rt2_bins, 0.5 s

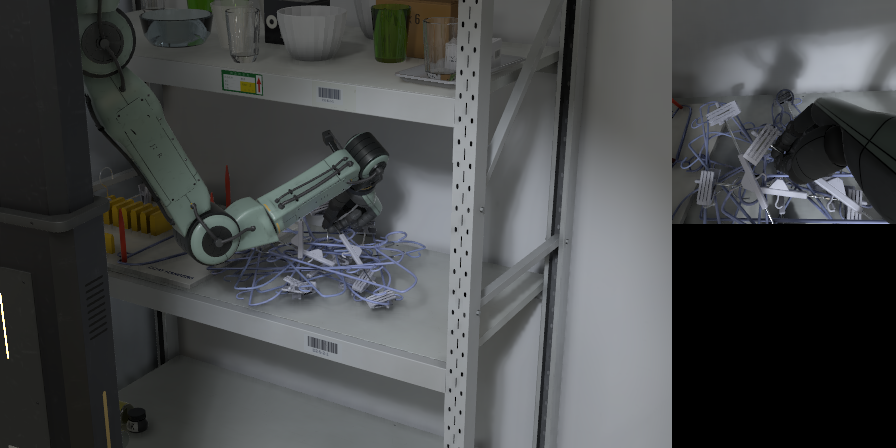R 605 -162 130, -4 66 -75, 93 -26 -28, 0, tips 20 53 147, 30 63 149, 8 60 148, -14 51 68. Base. Camera -1274 -1101 901, 84 41 -35, 44 -90 -1

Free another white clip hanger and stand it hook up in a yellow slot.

0 162 109 106 91 139 43 255 128 128 128 128 128 128 128 128 128 128 128 128 128 128 128
